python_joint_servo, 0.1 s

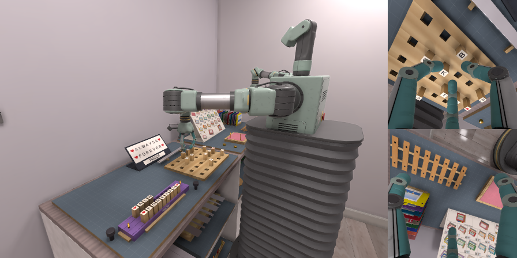R joints 112 65 -105 49 -130 124 30, 471 -643 278, 0 0 -100, 0 100 0, 142, tips 0 -82 147, 71 41 147, -71 41 147. L joints 91 34 -102 94 -119 94 22, 523 176 108, -1 1 -100, 98 -18 -1, 36, tips 0 26 146, 22 -13 146, -23 -13 146. Torso joints 383. Base. Camera -131 872 492, 62 -73 -28, -77 -64 -2
right.servo_j([1.954, 1.131, -1.830, 0.857, -2.260, 2.160, 0.531])
right.gripper.move(0.142)
right.move_thumb(0.000, -0.082, 0.147)
right.move_index(0.071, 0.041, 0.147)
right.move_middle(-0.071, 0.041, 0.147)
left.servo_j([1.581, 0.592, -1.783, 1.647, -2.073, 1.642, 0.377])
left.gripper.move(0.036)
left.move_thumb(0.000, 0.026, 0.146)
left.move_index(0.022, -0.013, 0.146)
left.move_middle(-0.023, -0.013, 0.146)
torso.move(0.383)
base.move(0.000, 0.000, 0.000)

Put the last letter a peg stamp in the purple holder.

right.servo_j([1.967, 1.126, -1.837, 0.851, -2.266, 2.173, 0.521])
left.servo_j([1.553, 0.360, -1.737, 1.419, -2.073, 1.675, 0.647])
left.move_thumb(0.000, 0.025, 0.146)
left.move_index(0.023, -0.014, 0.146)
torso.move(0.379)
